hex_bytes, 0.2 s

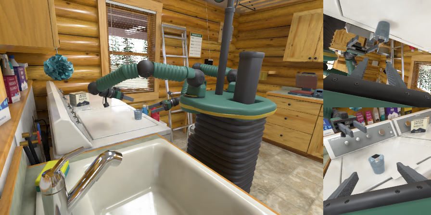R -65 351 1181, -93 28 -24, -25 0 97, 110. L -214 255 1093, 60 37 71, -77 0 64, 50. Base. Camera 423, 1 27 96, 100 -4 0

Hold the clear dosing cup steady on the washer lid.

7FE80478C8008008000007F98077F88008008008B0800800800
